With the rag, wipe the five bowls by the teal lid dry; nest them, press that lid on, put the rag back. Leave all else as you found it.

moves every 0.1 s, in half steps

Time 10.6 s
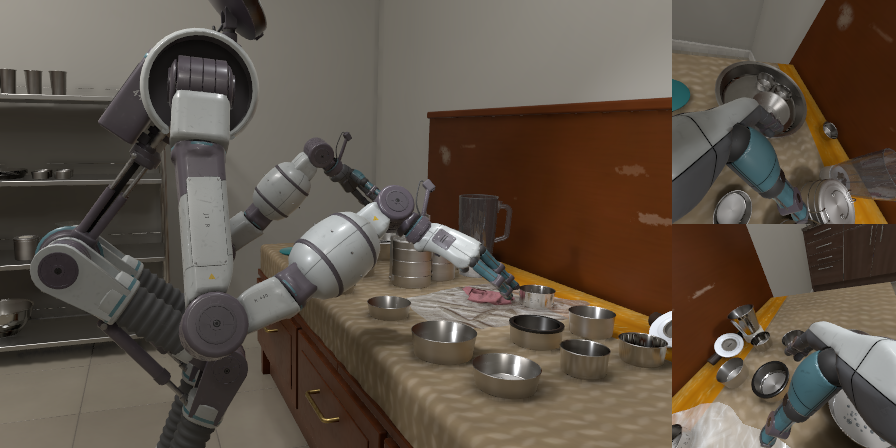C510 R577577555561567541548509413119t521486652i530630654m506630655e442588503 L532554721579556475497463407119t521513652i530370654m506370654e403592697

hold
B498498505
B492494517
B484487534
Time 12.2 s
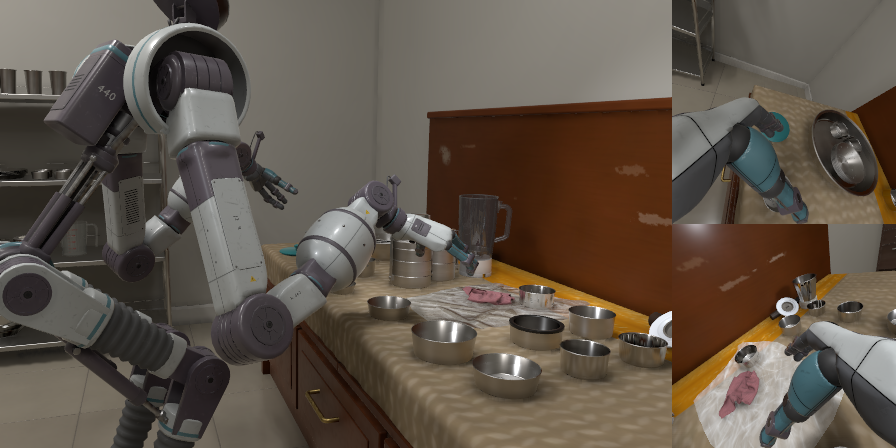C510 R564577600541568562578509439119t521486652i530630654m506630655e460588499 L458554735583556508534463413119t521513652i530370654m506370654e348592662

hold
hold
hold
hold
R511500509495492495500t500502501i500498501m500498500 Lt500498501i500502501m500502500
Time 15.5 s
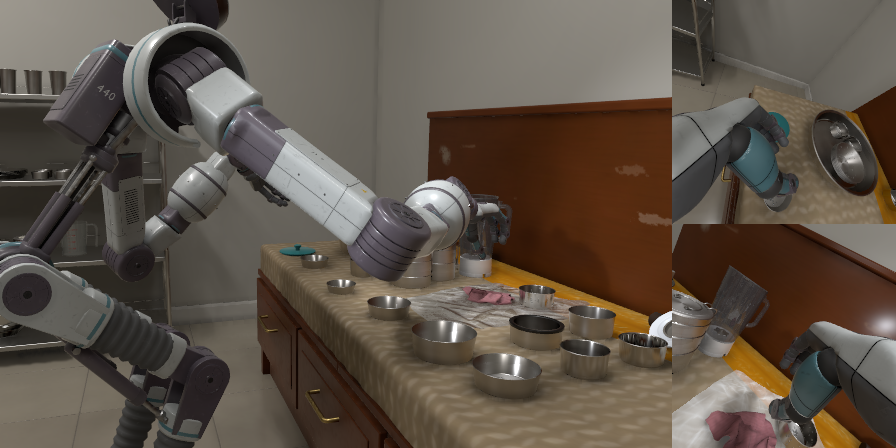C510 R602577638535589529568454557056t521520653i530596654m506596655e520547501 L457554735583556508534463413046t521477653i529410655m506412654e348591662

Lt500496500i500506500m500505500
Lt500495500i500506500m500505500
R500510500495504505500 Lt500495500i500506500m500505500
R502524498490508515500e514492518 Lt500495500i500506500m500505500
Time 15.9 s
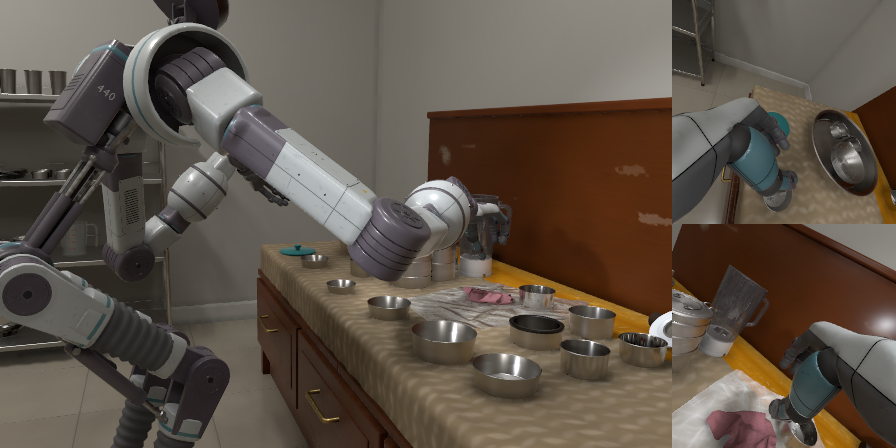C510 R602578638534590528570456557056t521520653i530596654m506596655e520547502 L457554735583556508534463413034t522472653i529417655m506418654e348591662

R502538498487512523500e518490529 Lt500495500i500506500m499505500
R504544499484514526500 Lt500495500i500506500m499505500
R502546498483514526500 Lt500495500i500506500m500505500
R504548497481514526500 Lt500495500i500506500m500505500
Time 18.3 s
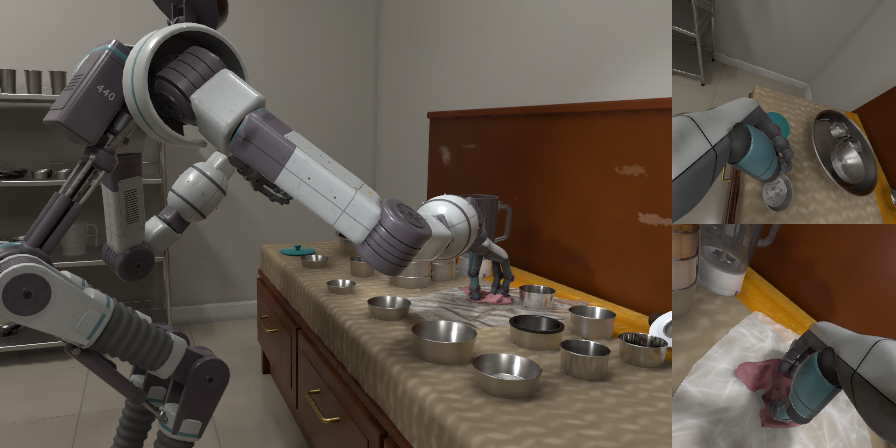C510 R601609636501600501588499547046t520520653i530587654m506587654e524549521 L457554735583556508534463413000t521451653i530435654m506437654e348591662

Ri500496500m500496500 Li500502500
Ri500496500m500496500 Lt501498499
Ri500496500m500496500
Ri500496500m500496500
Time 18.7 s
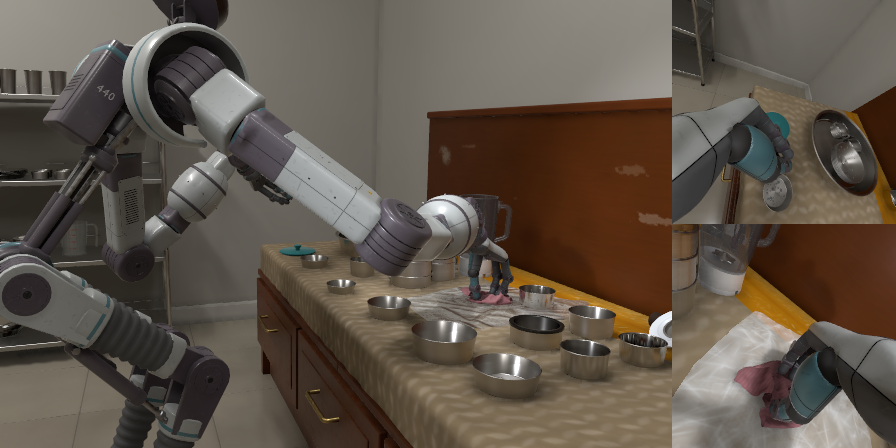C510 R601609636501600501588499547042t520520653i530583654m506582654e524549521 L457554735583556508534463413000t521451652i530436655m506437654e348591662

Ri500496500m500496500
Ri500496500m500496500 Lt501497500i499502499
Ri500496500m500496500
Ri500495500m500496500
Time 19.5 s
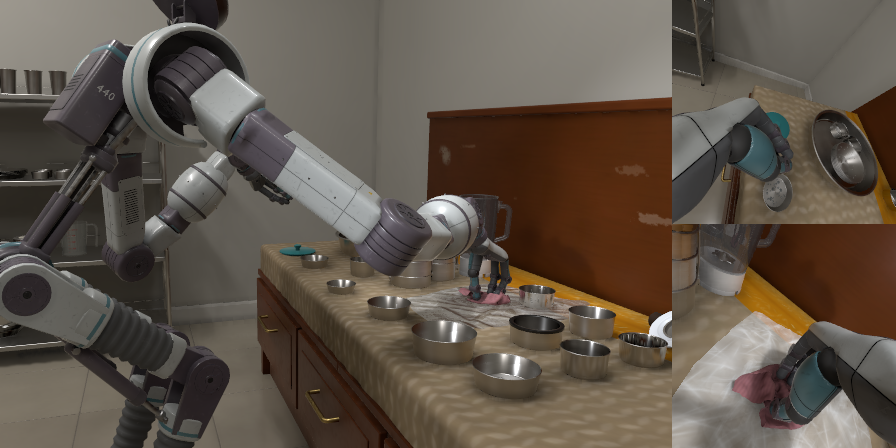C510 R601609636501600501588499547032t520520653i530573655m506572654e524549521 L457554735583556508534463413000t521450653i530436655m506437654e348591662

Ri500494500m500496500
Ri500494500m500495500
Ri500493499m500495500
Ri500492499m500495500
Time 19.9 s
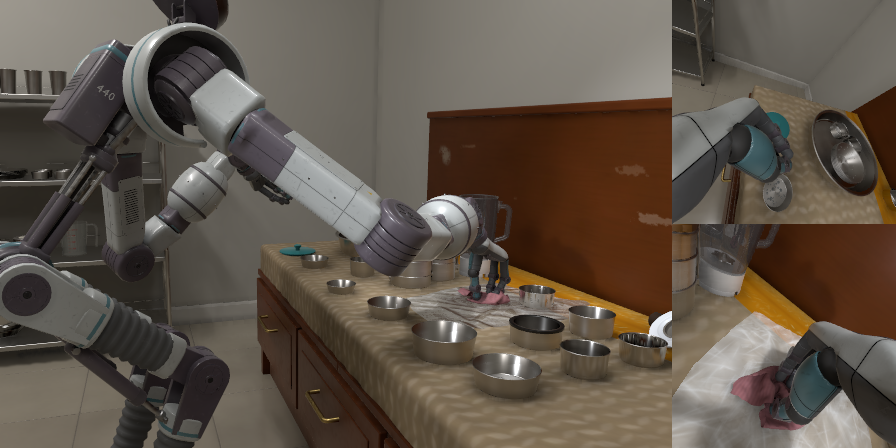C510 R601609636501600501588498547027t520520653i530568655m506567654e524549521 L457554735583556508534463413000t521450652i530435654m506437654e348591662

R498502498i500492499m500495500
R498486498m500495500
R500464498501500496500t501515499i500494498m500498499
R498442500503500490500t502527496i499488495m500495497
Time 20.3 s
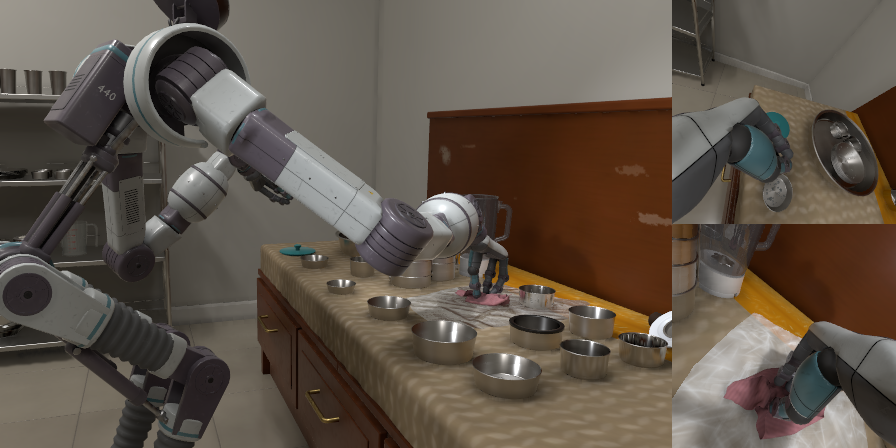C510 R601606636502600501588498547016t521523653i530558654m506561654e524549520 L458554735583556508534463413000t521450652i530435654m506437654e348592662

R496434498508500487500t503536491i499484492m501492495
R495432495511500481500t502527492i499488494m501491496
R495432493513500476500t500498502i501508503m499503503e495492457
R492452497511500479500t500499503i501510503m499510504
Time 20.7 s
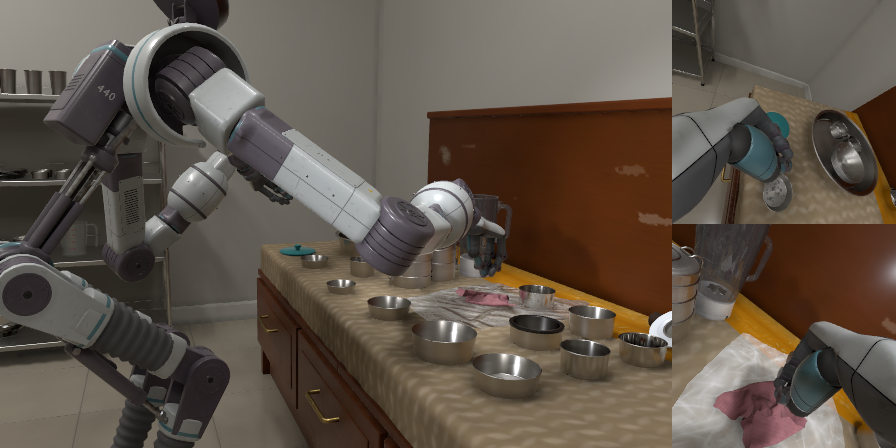C510 R601591635516598508587482546000t521541651i529555652m507554651e524547513 L457554735583556508534463413000t521450652i530435654m506437654e348592662

R496478499t500502502
Rt500506501
Rt500507500
Rt500506500i500501500
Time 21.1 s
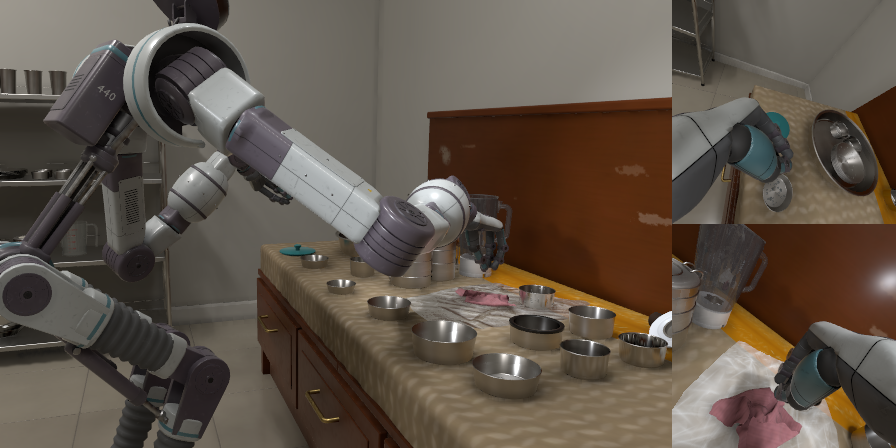C510 R601589636520597510586478545000t521544653i530564655m506564654e523547511 L457554735583556508534463413000t521450652i530435654m506437654e348592662

Rt500506500
R500502498500498502500t500500499i500506500m500506500
R501508496497494506500t500495500i500509500m500509500
R499514494493490509500t500491500i500508499m500512500
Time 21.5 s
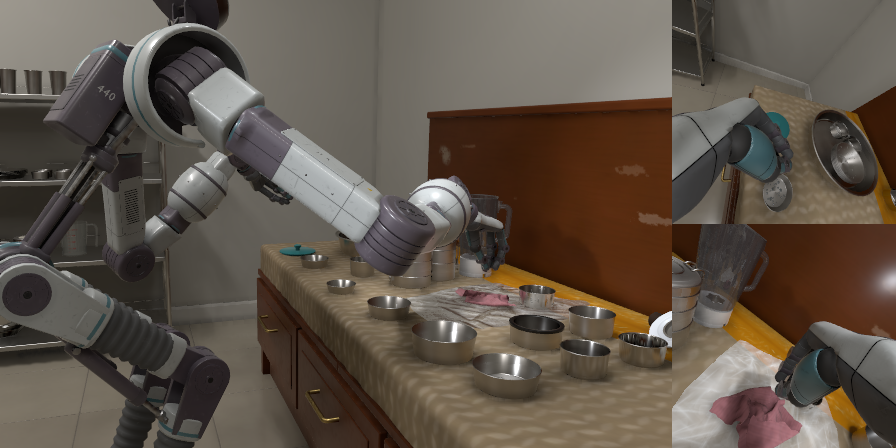C510 R601589635518598510586480547001t521547653i530568654m506569654e524546510 L457554735583556508534463413000t521450652i530435654m506437654e348592662

R499516494493488509500t500489500i500512500m500512500
R499518492493488509500t500489500i500512500m500511500
R499516492494488511500t500488500i500514501m500511501
R499516494494488511500t500488500i500512500m500511500
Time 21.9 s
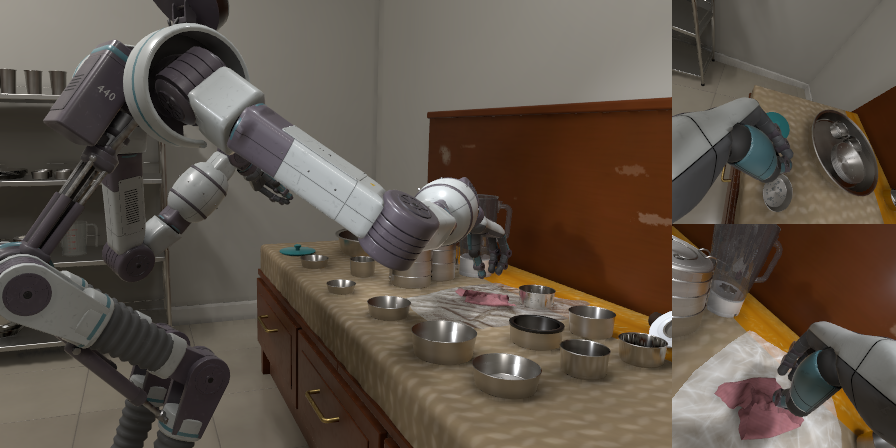C510 R600593633510599506582488555029t521534653i530583654m506583654e525544510 L457554735583556508534463413000t521450652i530435654m506437654e348592662

R499518494495488509500t500488500i500512500m500511500
R499522494495490509500t500490500i500509500m500510500
R499522496495492507500i500506500
R500522498497494506500
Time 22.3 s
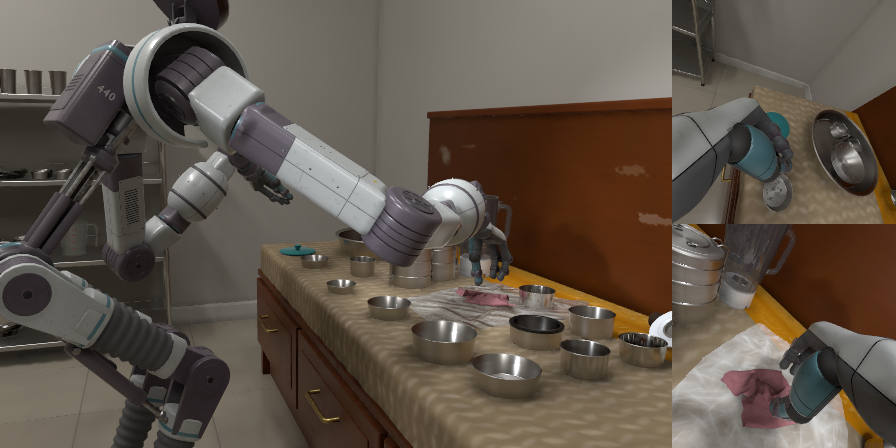C510 R599597632503600502578496562054t521521653i530595655m506595654e526542511 L457554735583556509534463413000t521450652i530435654m506437654e348592662

R500522498498496504500
R500522498498496502500
R500524498
R500526500
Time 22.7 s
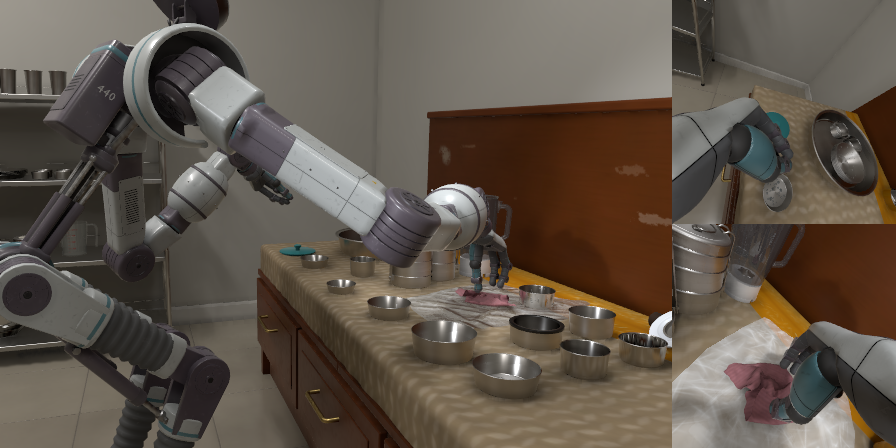C510 R599602632502600501577498564055t521520653i530596654m506596655e526543512 L457554735583556508534463413000t521450652i530435654m506437654e348592662

R500526500
R500526500
R500524500e498502502
R500522500
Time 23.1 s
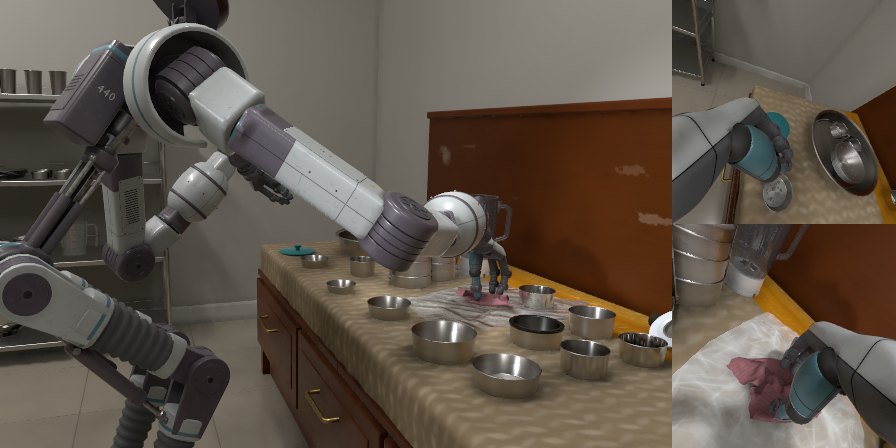C510 R599607632502600501577498564055t521520653i530596654m506596655e525545513 L457554735583556508534463413000t521450652i530435654m506437654e348591662

R500518500
R500516500
R500514498
hold
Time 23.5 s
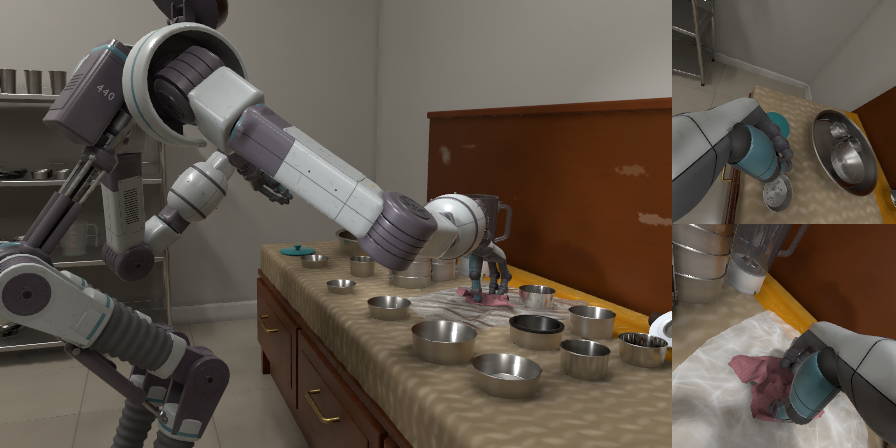C510 R599609632501600501577499564055t521520653i530596654m506596655e525545513 L457554735583556508534463413000t521450652i530435654m506437654e348591662

hold
Rt501504500i500497500m500497500
Rt501506500i500495500m500495500
Rm500495500
R500512500i500495500m500495500
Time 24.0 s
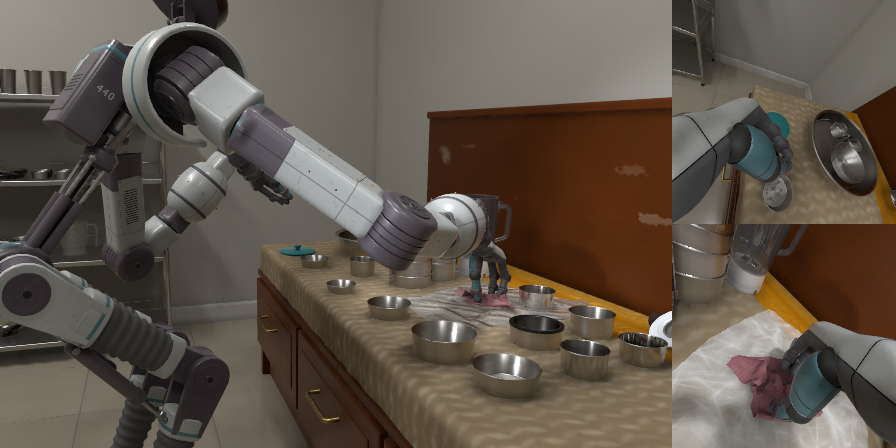C510 R599609631501600500577499564050t521521653i530592654m506592655e525545513 L457554735583556508534463413000t521450652i530435654m506437654e348591662

Rt501500500i500495500m500495500
Rm500495500
Ri500495500m500495500
Rt500501500i500495500m500495500
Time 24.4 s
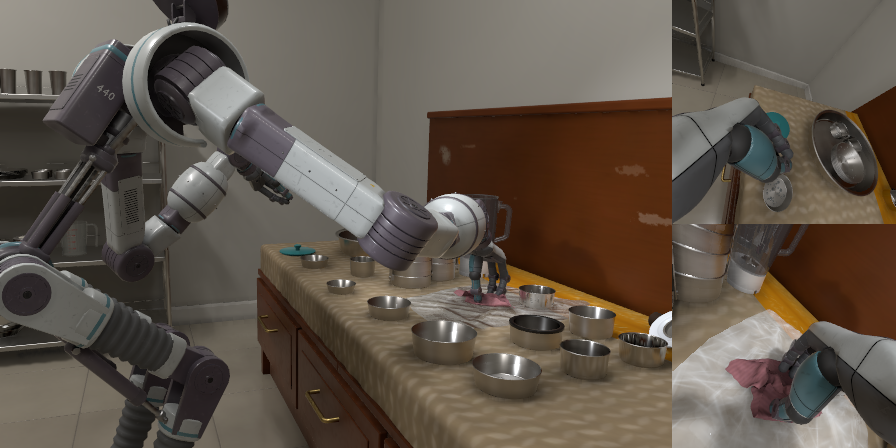C510 R599609632501600500577499564046t521521653i530587654m506587655e525545513 L457554735583556508534463413000t521450652i530435654m506437654e348591662

Rm500495500
Ri500495500m500495500 Lt500499500
Ri500495500m500495500
Ri500495500m500495500
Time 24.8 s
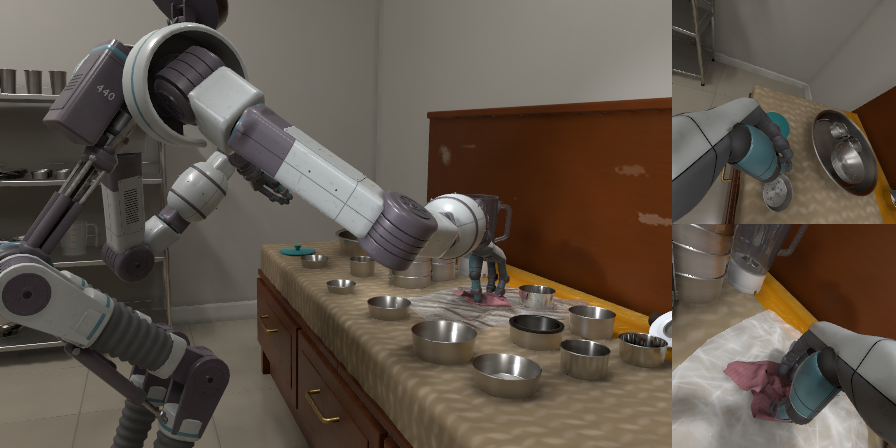C510 R599609632501600500577499564040t521520653i530581655m506580655e525545513 L457554735583556508534463413000t521451653i530435654m506437654e348591662

Ri500495500m500495500
Ri500495500m500495500 Lt501498499
Ri500495500m500495500
Ri500494500m500495500
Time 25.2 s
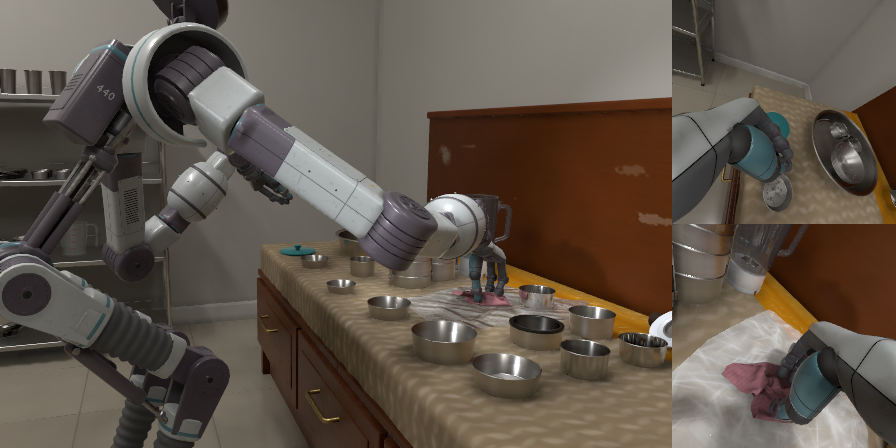C510 R599609632501600500577499564034t521520653i530576655m506574655e525545513 L457554735583556508534463413000t521450652i530435654m506437654e348591662

Ri500494500m500495500
Ri500494500m500495500
Ri500493499m500495499
Ri500492499m500494500
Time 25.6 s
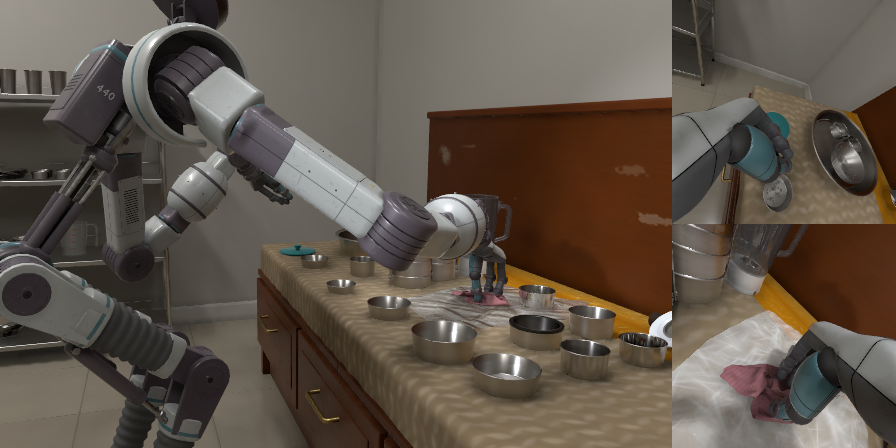C510 R599609632502600501577498564029t521520653i530571655m506568655e525545513 L457554735583556508534463413000t521450652i530435654m506437654e348591662

Ri500498499m500495500 Lt501497500i500503499
Rm500495500
Rt501508500i500498499m500499499
Rt502518498i499490497m500497498
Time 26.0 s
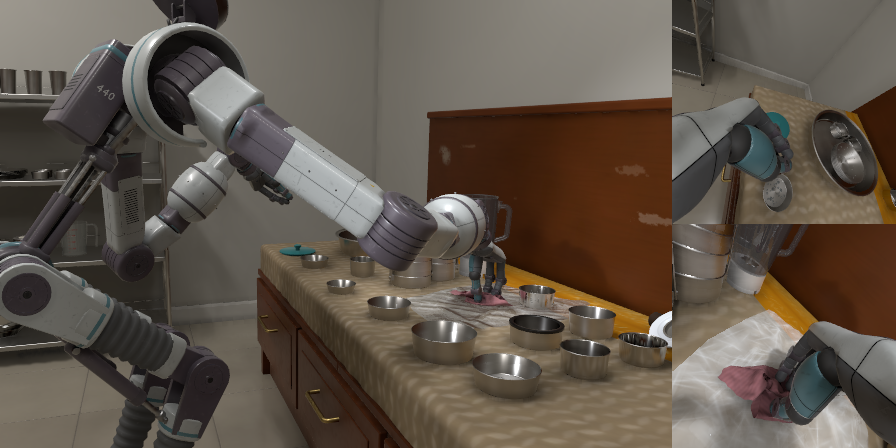C510 R599609632501600500577499564023t521521653i530567654m506563654e525545513 L457554735583556508534463413000t521450653i530435654m506437654e348591662

Rt503529494i499483494m500494496
Rt503533492i499482493m501492496 Lt501498499i500502499
Rt502525493i499487495m501492497
Ri499488496
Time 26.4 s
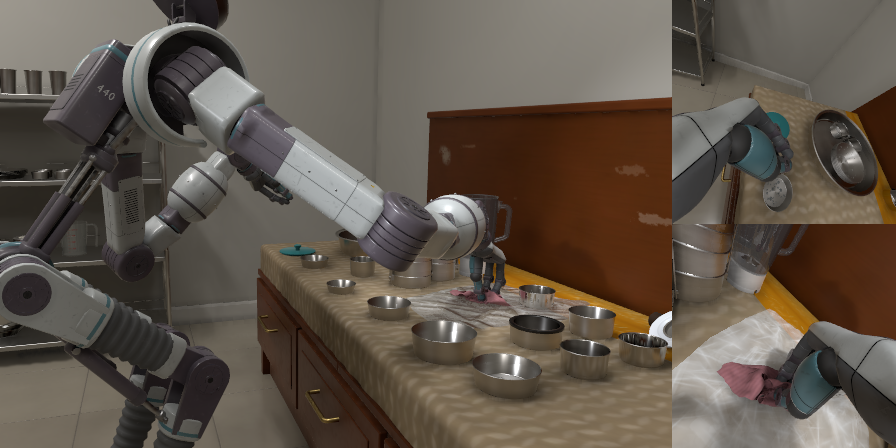C510 R599610632501600500577499564000t521538651i528557652m507556650e525545513 L457554735583556508534463413000t521450653i530435654m506437654e348591662

Rt503520494i501486494m500496499
Rt503522494i502485494
Rt503524493
Rt503524493
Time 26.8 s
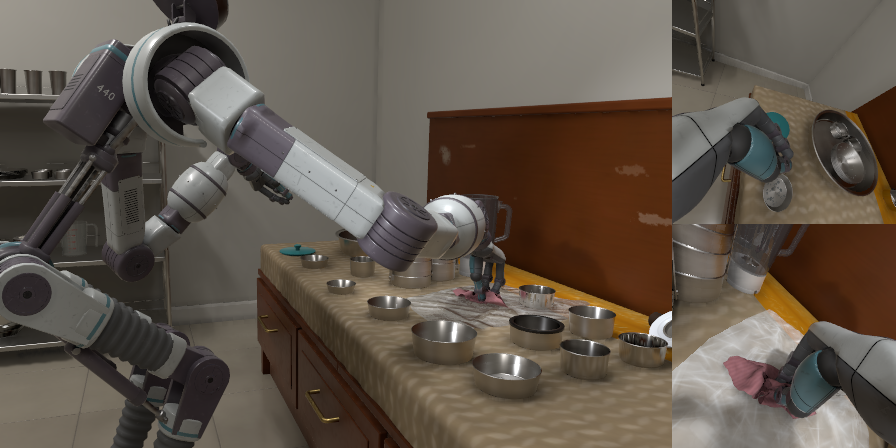C510 R599609632502600501577498564000t521539652i529556653m506554651e525545513 L457554735583556508534463413000t521450652i530435654m506437654e348591662

Rt503524492
hold
R500496500t503524492
R500478500
R500458498504500497500
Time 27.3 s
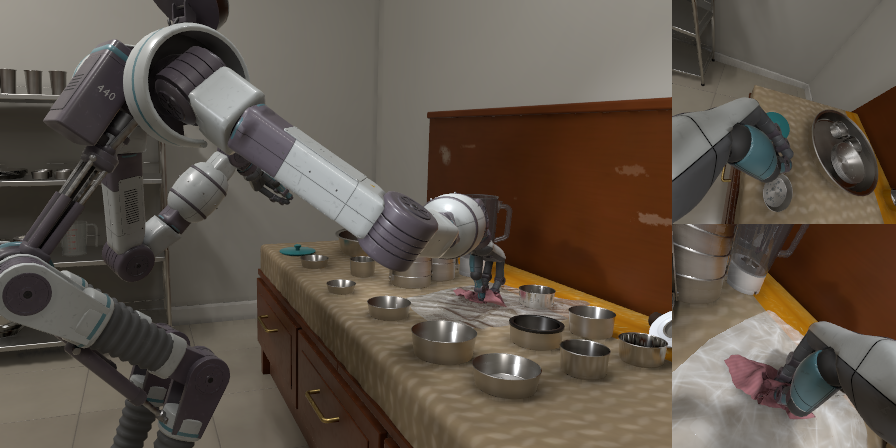C510 R599608632502600501577498564000t521540652i530556653m506554651e525545513 L458554735583556508534463413000t521450652i530435654m506437654e348591662

R498442498507500493500t503524492 Li499503500
R497438496510500487500
R495434495514500484500
R495436493519500480500e490490450 Li500503499
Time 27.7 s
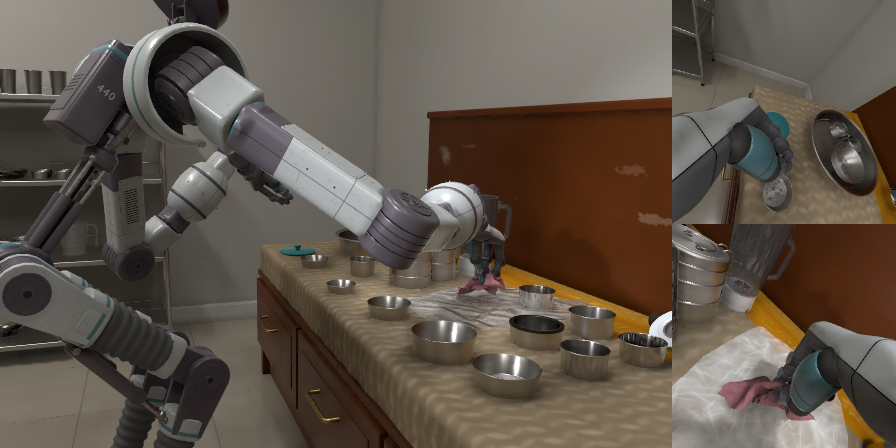C510 R599595631510599508576487563000t521540652i530556653m506555651e524543506 L457554735583556508534463413000t521450653i529436655m506437654e348591662

R495440493519500476500 Li500502499
R493446493519500474500
R493448495521500477500 Li500502499
R495452495519500478500
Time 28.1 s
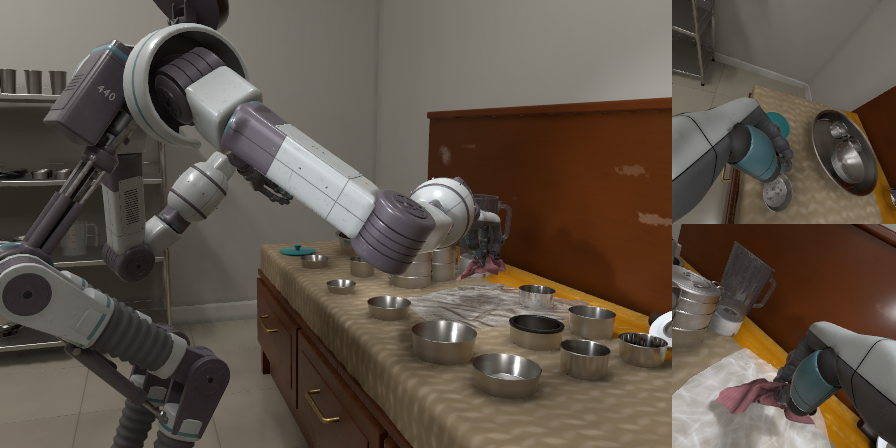C510 R598582630527594522572465560000t521540652i530556653m506555651e521543496 L457554735583556508534463413000t521450653i530436655m506437654e348592662

R494462497516500482500 Lt501498499
R496478498509500489500
hold
hold
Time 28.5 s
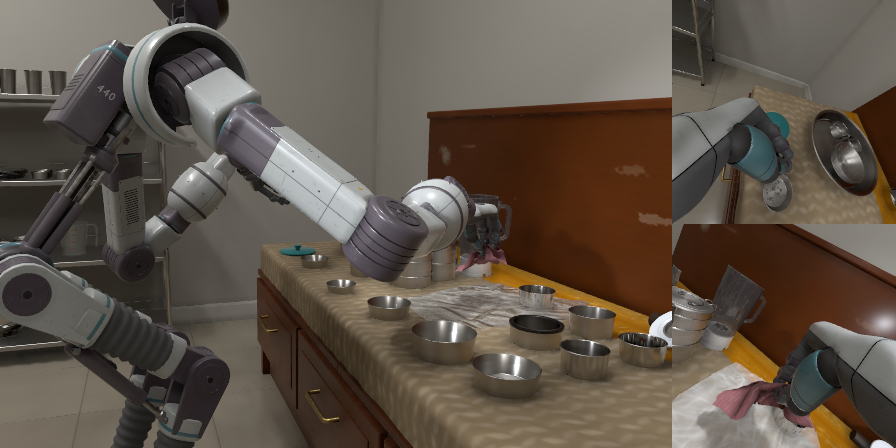C510 R598576630535589529569455557000t521540652i530556653m506555651e518545493 L457554735583556508534463413000t521451652i530436655m506437654e348592662

R500502502
hold
hold
hold
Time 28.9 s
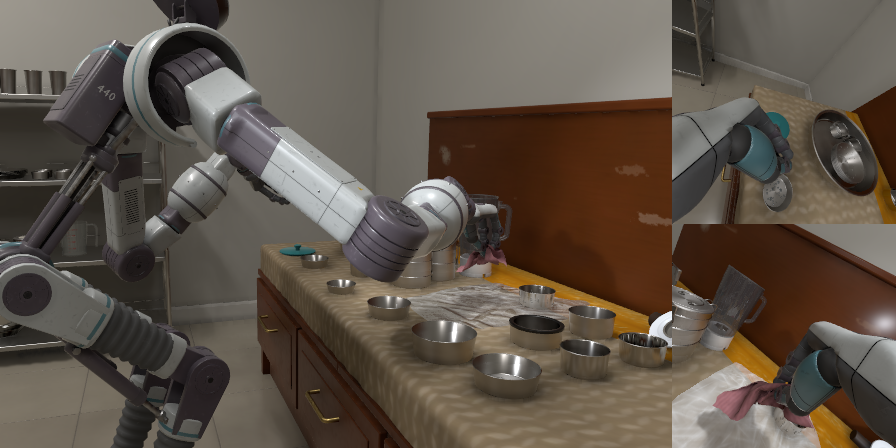C510 R598577630535589529569455557000t521540652i530556653m506555651e518545493 L457554735583556508534463413000t521451652i530436655m506437654e348592662

R496500499500498498500
R478492497500496498500 L502504498506506503500
R456484494500494500500 L502510496513514506500
R431472491500490500500e497472459 L502514496519520507500
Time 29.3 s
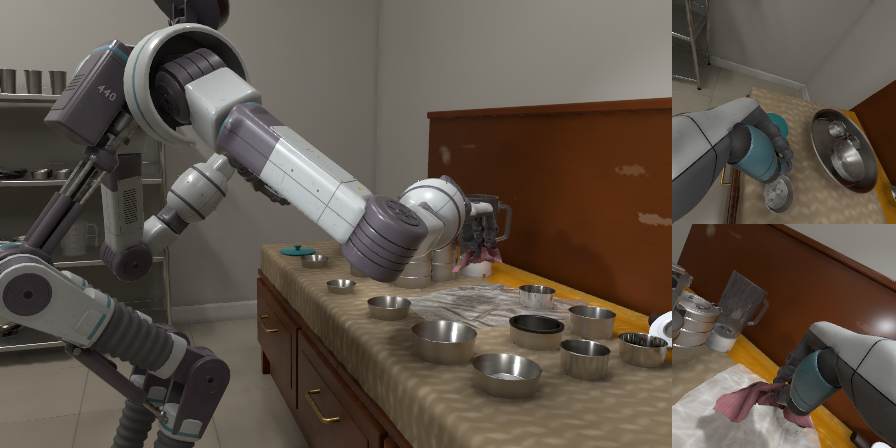C510 R594575630535589530567454558000t521540652i530556653m506555651e517544490 L458555735582557507530468410000t521451652i530436655m506437654e345591663

R413466489500486500500e497464449 L502516496519520507500
R403462487500484502500 L502516496521522509500
R399462487500482502500 L504516497521522509500t501498500
R399462487500482502500 L504516497521522507500
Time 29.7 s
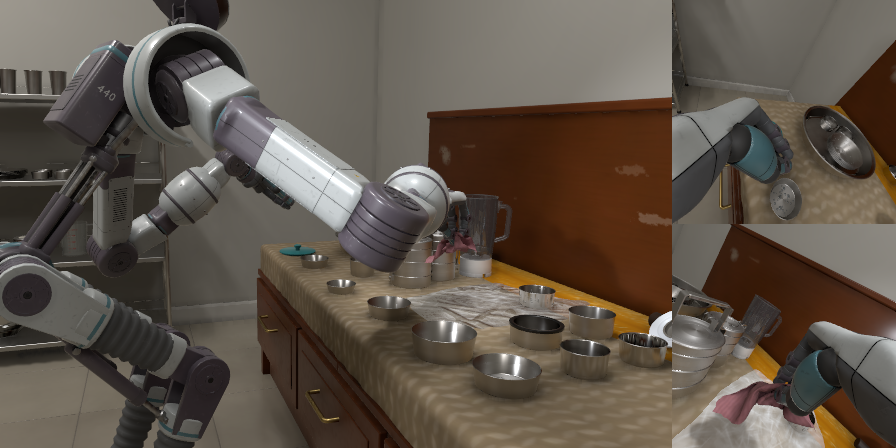C510 R574567627531589533560454565000t521540652i530556653m506555651e515537479 L459559734579562503517484403000t521451652i530436655m506437654e334588665

R399462489498484502500t503524492 L504516497521522507500
R398464497498482502500 L505516495521522509500
R396468507500480502500 L505516495521522509500e451474520
R400476521500478502500 L505516495521522507500
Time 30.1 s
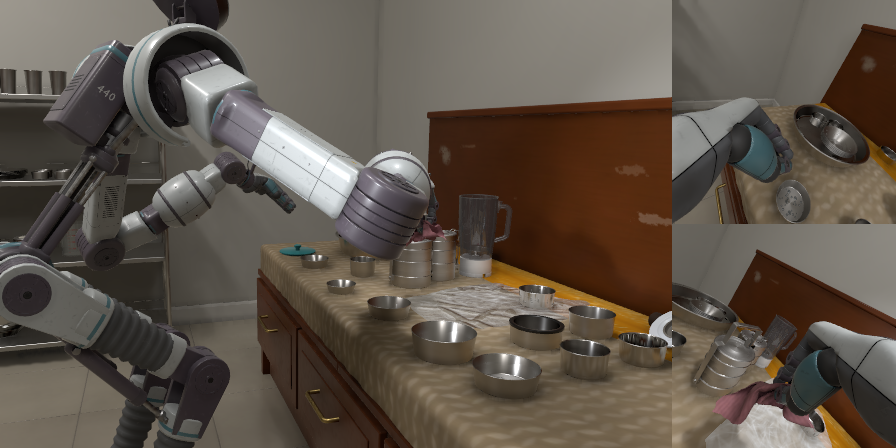C510 R552559627527589536552455573000t521540652i530556653m506555651e514531473 L460562733575566501502500400000t521451653i530436655m506437654e324584668

R403480536498476502500e512498516 L504516497521522507500
R408488553498476502500e519514539 L504518497521524509500
R415494564500474502500 L504518497521524509500
R418498572500474502500 L504516497521522507500
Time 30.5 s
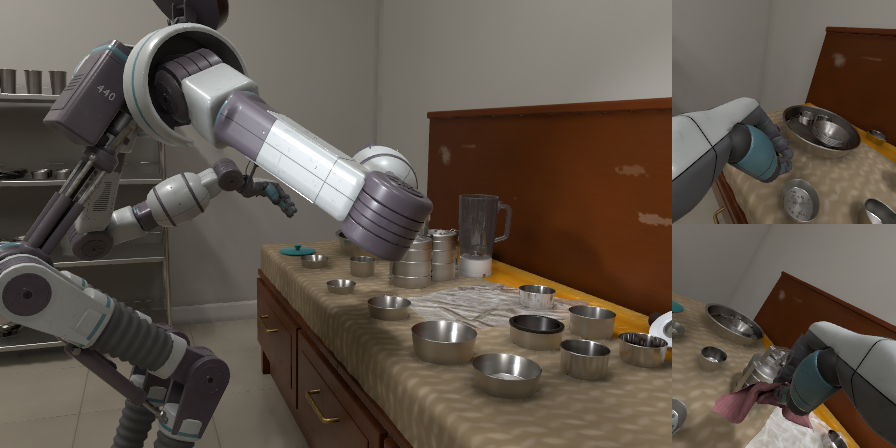C510 R532557637520590540538456581000t521540652i530556653m506555651e517534479 L460566732571571500484515402000t521451653i530436655m506437654e315577673

R420498572500474502500 L505516495521522507500
R422500575500474502500 L505516495521522509500
R422500575500474502500e520532579 L504514497521522509500
R422498575500474500500e519528583 L505516495521522507500
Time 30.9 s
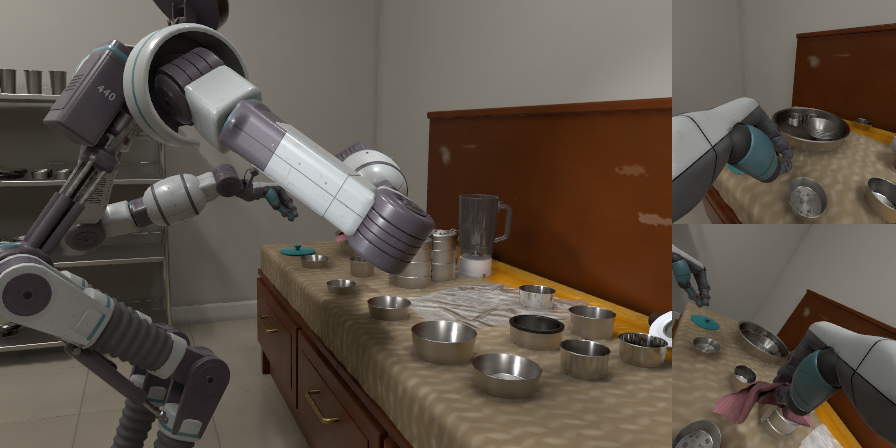C510 R515556653512590542523456587000t521540652i530556653m506555651e521542495 L461569731566575501468529410000t521451653i530436655m506437654e309571679

R422500575500476500500e517526585 L505518495521524507500
R425502577500476502500e514524591 L505516495521524509500
R433506582500476502500e512520594 L505516495519522509500
R446512590500476500500 L504516497519522509500
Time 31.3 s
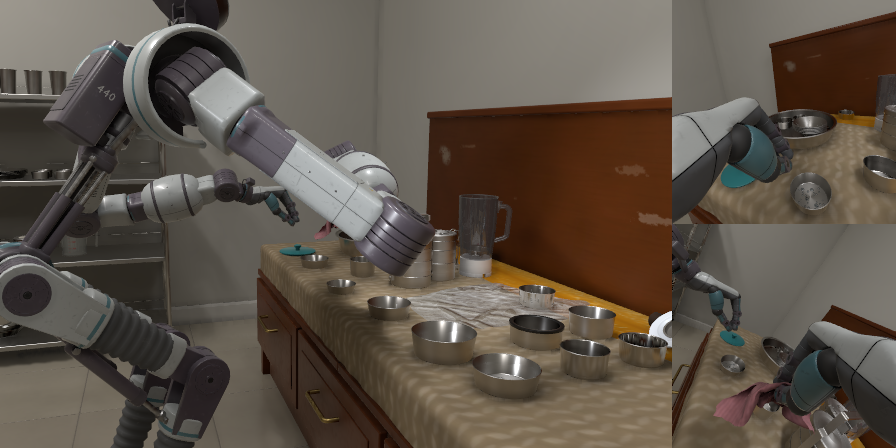C510 R500556667505590543509457590000t521540652i530556653m506555651e524548515 L462573729562579502453539421000t521451653i530436655m506437654e304563686

R457518595500478500500 L504516497521524509500
R471526599500480502500 L505516495521524507500
R485532603500482502500 L505516495521522507500
R495534604500484502500 L505516495521522509500
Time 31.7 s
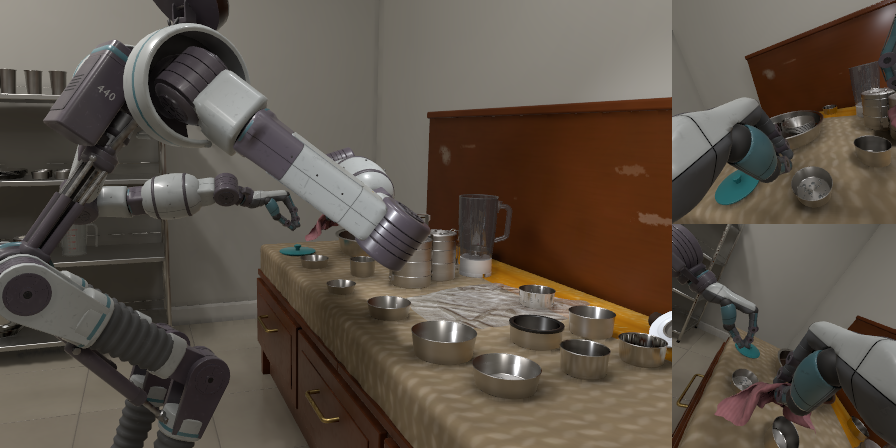C510 R492561687498590543495457590000t521540652i530556653m506555651e525550536 L463577728557582505439547436000t521451653i530436655m506437654e301554693

R499534603500484500500 L505516495521522509500
R501536603500484500500 L505516495521522509500
R503536603500486500500 L505516495519524509500
R503536601502486500500e498478591 L505516495519524509500
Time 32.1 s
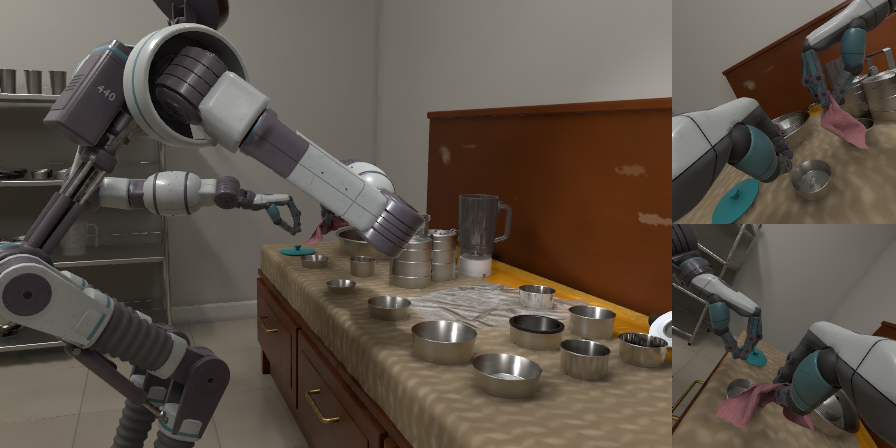C510 R490570712492591541483458589000t521540652i530556653m506555651e525548557 L464581727552585510425551458000t521451653i530436655m506437654e301545702

R502534593502486500500 L505514495519522509500
R503526573502490500500 L505512495517518506500
R501518553500494500500 L502510496513514506500
R503510527 L501508496508510503500
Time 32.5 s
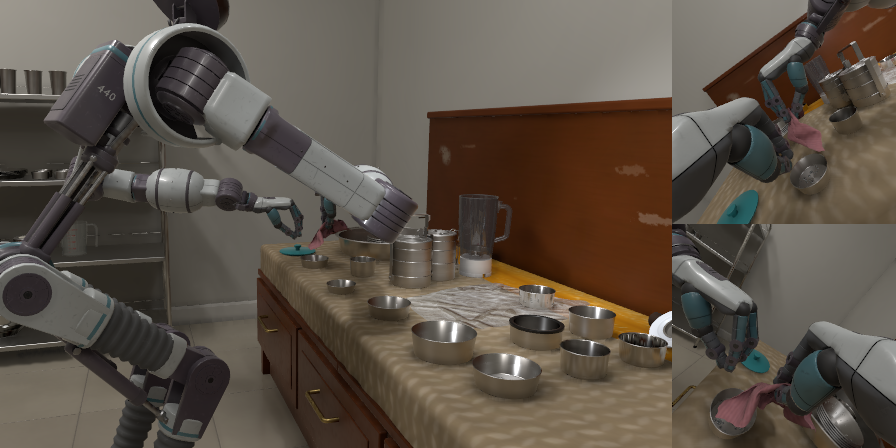C510 R490575728489591540476458588000t521540652i530556653m506555651e524543572 L465584726549586514418552475000t521451653i530436655m506437654e302538708

R503502508502500500500 L500502498502504500500
hold
hold
hold
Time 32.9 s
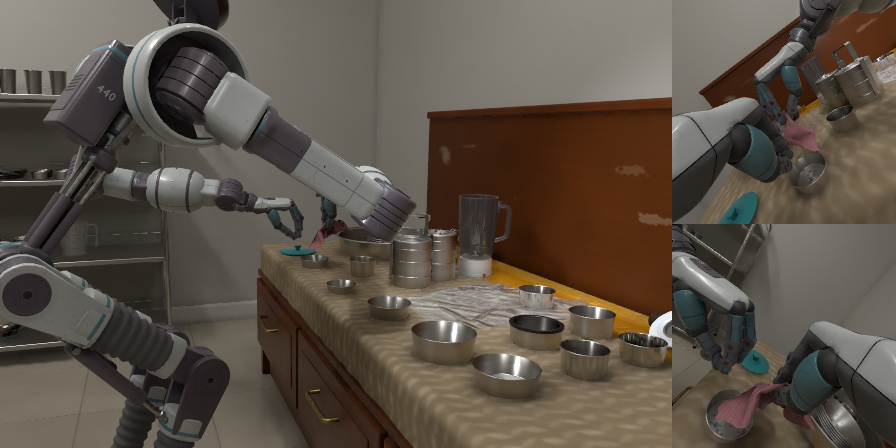C510 R490576729489591541476458587000t521540652i530556653m506555651e524543573 L465584726550586514418552477000t521451653i530436655m506437654e302537708

hold
hold
hold
hold
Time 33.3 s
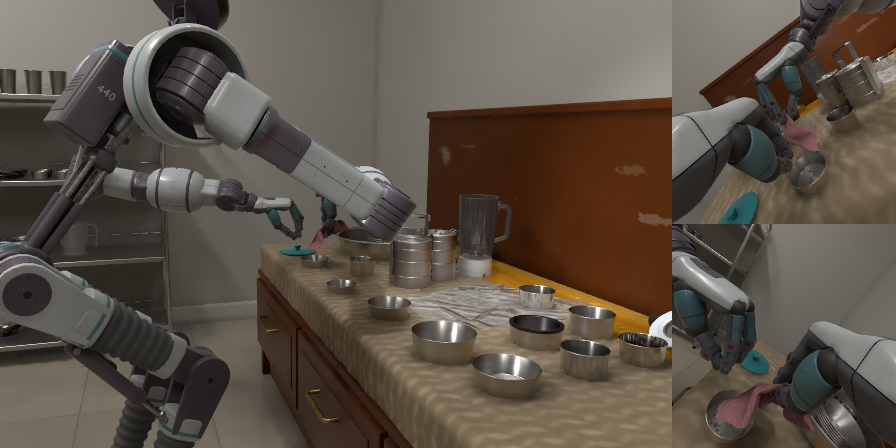C510 R490576729489590541476457587000t521540652i530556653m506555651e524544573 L465584726550586514418552477000t521451653i530436655m506437654e302537708

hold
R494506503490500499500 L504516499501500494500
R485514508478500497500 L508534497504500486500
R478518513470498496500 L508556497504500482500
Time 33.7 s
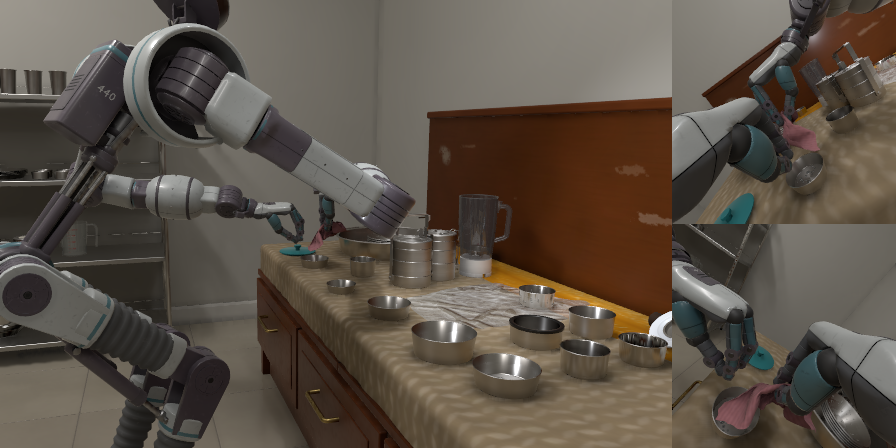C510 R488578730490594532475467591000t521540652i530556653m506555651e523542577 L466588726555582515421557478000t521451653i530436655m506437654e302543704

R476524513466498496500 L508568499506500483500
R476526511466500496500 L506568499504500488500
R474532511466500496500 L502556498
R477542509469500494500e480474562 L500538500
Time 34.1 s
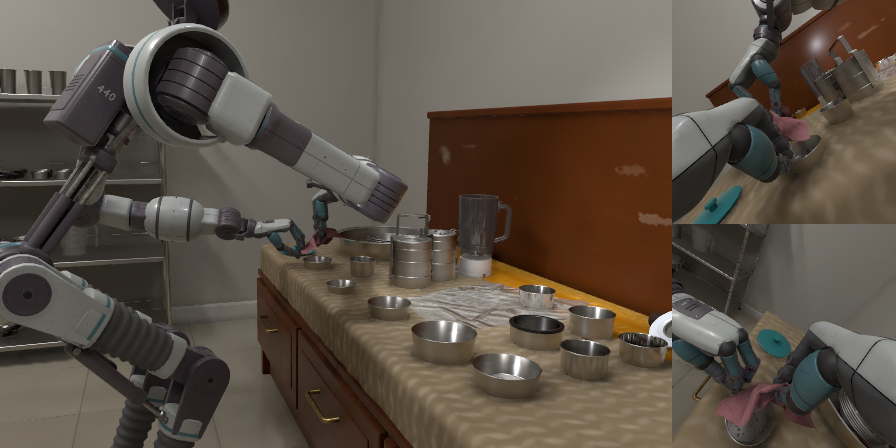C510 R483584731492599508474490596000t520540652i530556653m506555651e521536590 L468601726560578517425563479000t521451653i530436655m506437654e304557693

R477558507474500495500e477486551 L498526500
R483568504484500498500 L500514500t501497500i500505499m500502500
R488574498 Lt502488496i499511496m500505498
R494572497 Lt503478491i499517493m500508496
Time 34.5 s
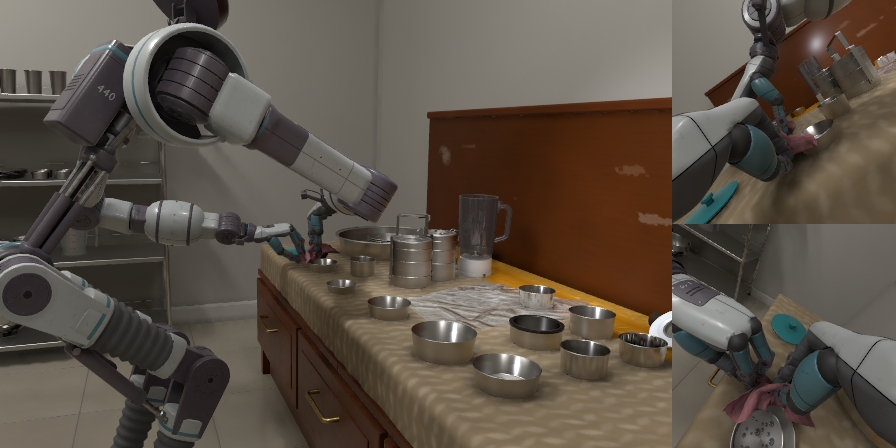C510 R480599731494600498473500596000t520540652i530556653m506555651e516537597 L468604726560578517425563479000t520450653i529437655m506439654e305559691

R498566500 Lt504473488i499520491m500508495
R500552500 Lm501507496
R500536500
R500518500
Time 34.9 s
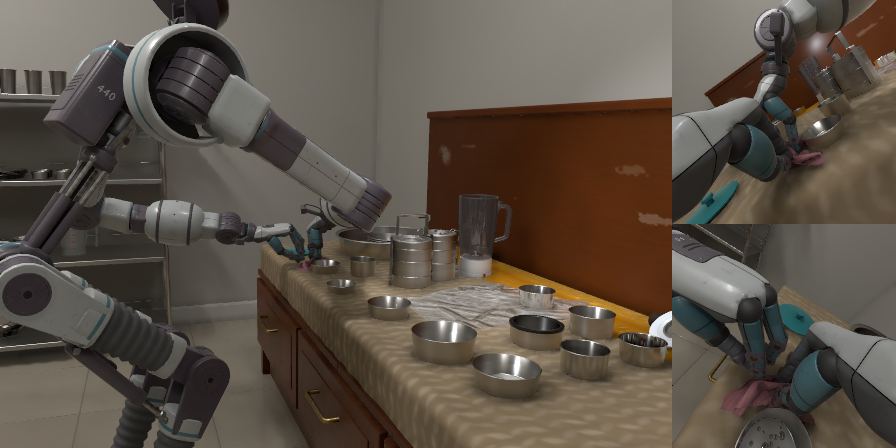C510 R480609731494600498473500596000t520541652i530556653m506555651e512542597 L468603726560578517425563479000t519448652i528437655m507440653e305559691

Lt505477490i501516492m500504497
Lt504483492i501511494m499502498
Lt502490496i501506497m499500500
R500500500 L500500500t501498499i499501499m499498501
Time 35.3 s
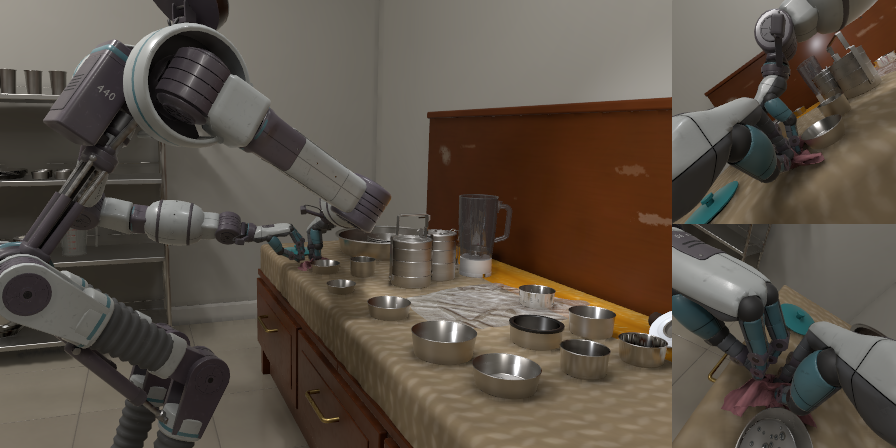C510 R480609731494600498473500596000t520540652i530556653m506555651e512542597 L468603726560578517425563479000t520448651i531436654m505439653e305559691

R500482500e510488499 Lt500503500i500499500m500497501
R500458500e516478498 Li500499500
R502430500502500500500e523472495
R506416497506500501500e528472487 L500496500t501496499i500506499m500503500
